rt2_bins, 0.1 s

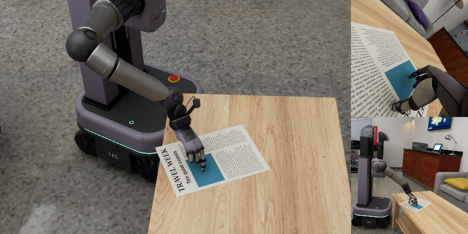R 470 -356 442, 2 -1 -100, 89 -45 3, 46, tips 13 -1 104, 13 79 105, 5 36 63, -8 34 56. Camera 1109 -1379 1699, -42 61 -67, 85 53 -5

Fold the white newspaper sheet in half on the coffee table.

0 122 125 127 129 129 126 112 127 128 127 128 128 128 128 128 128 128 128 128
